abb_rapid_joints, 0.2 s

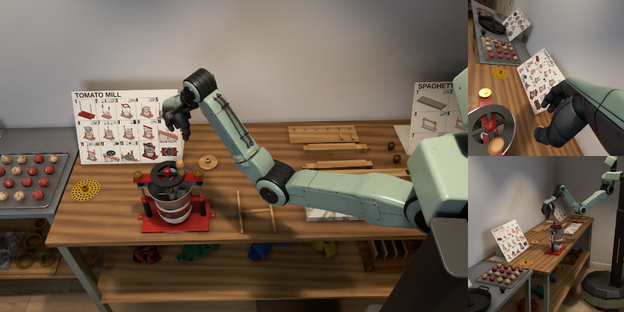R joints -60 58 81 -11 -104 11, 464 630 1141, -1 -1 -100, 74 68 -1, 46, tips 19 24 148, 31 88 150, 8 88 149, -13 49 79. Torso joints 606. Base. Camera -423 374 1948, 70 7 -72, 8 -100 -2
MoveAbsJ [-60.1,58.2,81.1,-10.8,-104.1,11.5], vmax, fine, tool0;
g_MoveTo 45.7;
Set_thumb [19.5,23.6,148.5];
Set_index [30.8,88.4,150.0];
Set_middle [7.9,88.5,149.4];
Set_ring [-13.3,48.6,79.4];
Set_torso [605.8];
Set_base [0.0,0.0,0.0];

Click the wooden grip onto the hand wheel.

MoveAbsJ [-57.9,60.2,76.6,-9.4,-100.7,10.6], vmax, fine, tool0;
g_MoveTo 46.0;
Set_thumb [19.8,23.5,148.6];
Set_index [30.7,88.5,149.9];
Set_middle [7.8,89.1,149.7];
Set_ring [-13.3,48.6,79.1];
